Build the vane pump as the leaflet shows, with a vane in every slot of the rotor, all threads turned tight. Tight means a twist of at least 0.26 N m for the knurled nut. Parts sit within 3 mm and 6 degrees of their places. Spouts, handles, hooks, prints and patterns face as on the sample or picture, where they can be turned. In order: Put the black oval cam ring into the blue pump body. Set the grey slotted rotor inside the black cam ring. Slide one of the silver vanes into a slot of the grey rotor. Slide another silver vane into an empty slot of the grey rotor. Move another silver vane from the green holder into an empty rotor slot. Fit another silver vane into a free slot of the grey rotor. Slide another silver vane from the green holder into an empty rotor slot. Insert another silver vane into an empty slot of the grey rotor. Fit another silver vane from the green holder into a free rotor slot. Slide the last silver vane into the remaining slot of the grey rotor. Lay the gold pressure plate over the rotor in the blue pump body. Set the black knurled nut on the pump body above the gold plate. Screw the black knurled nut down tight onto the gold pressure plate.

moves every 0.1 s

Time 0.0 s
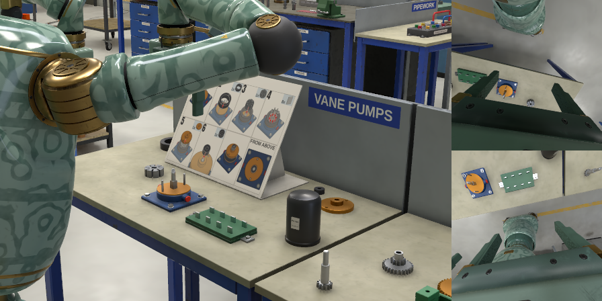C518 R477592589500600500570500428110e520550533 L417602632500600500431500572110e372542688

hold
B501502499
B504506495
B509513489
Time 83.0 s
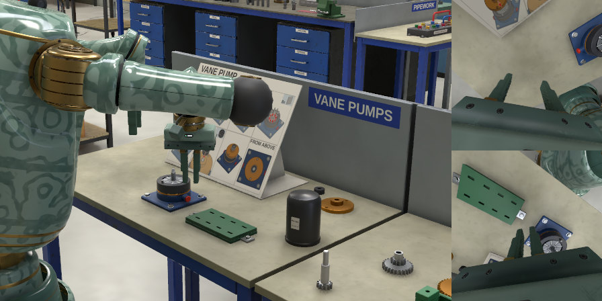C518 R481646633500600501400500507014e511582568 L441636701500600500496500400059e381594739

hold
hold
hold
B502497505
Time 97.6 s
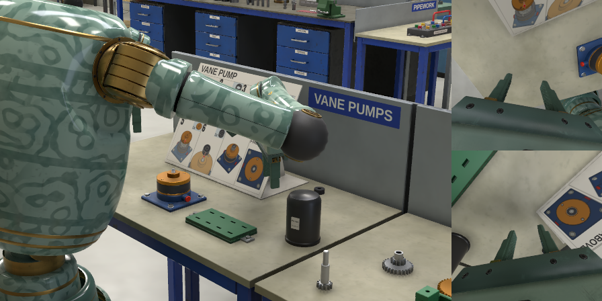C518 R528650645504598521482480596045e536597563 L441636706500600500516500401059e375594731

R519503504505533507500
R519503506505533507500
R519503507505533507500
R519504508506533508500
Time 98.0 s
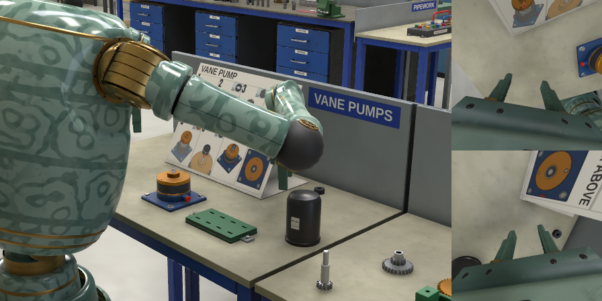C518 R537652648505597526532474591045e534601562 L441636706500600500516500401059e375594731

R519504509506532509500
R518504510506532509500
R518504511506532509500
R518504512506532510500
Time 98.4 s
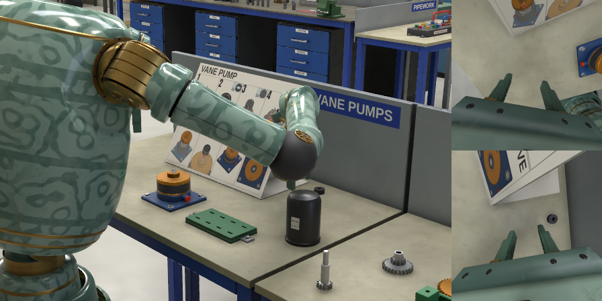C518 R545654653505595532574475562045e531607564 L441636706500600500516500401059e375594731

R518505513506532511500
R517505514506532511500
R516505514506531511500e495507511
R516504514506529511500e496506511
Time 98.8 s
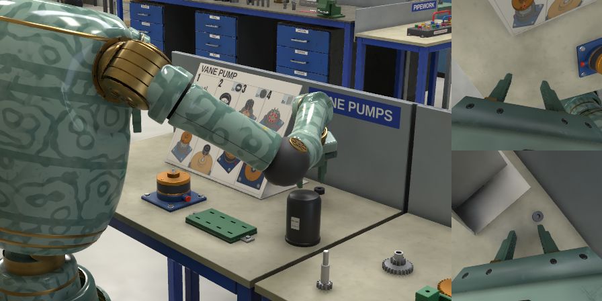C518 R552656659505592538597487519045e529611569 L441636706500600500516500401059e375594731

R514504511506525510500e495507510
R510504508504519508500
R508501506503514506500
R506500505502511504500
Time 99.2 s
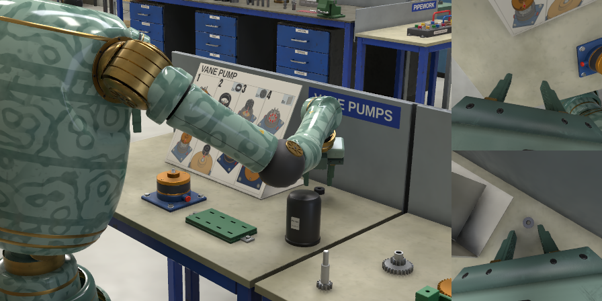C518 R557657663505591542600499491045e527614573 L441636706500600500516500401059e375594731

R503500503502506502500
hold
R500500500500500500500
hold
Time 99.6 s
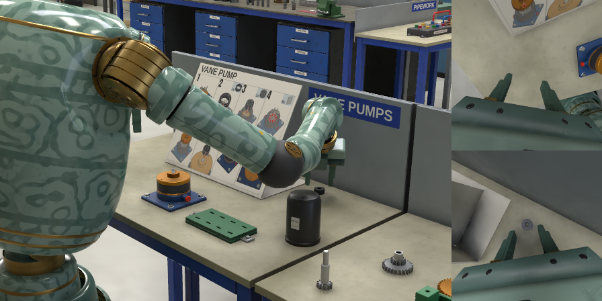C518 R558658663505590542599500488045e526614574 L441636706500600500516500401059e375594731

hold
hold
hold
R501505505
R502511510
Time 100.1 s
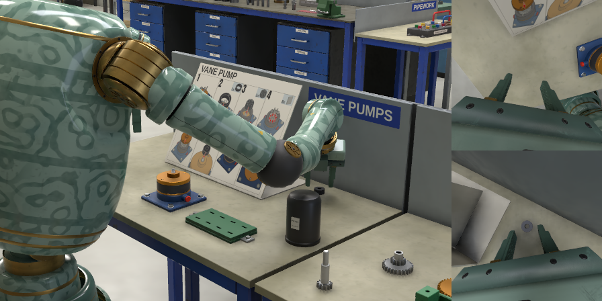C518 R558659665505591542599500488045e526615575 L441636706500600500516500401059e375594731

R502514509
R501513505
R500508502
hold
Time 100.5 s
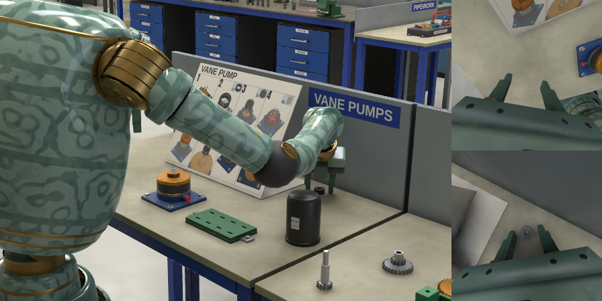C518 R559664667505590542599500488045e524616579 L441636706500600500516500401059e375594731

hold
R499499499500500500460
R499499499500500500460
R500499500500500500475
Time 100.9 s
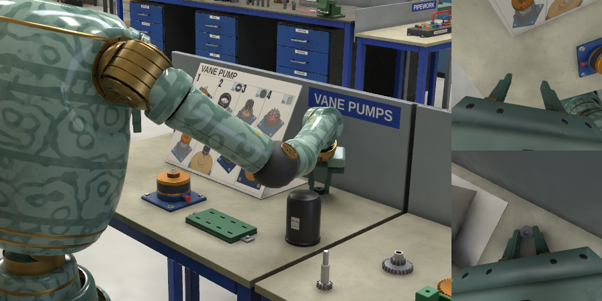C518 R558664667505591542599500488026e524616579 L441636706500600500516500401059e375594731

hold
hold
hold
R498492498
R494485495500498501500
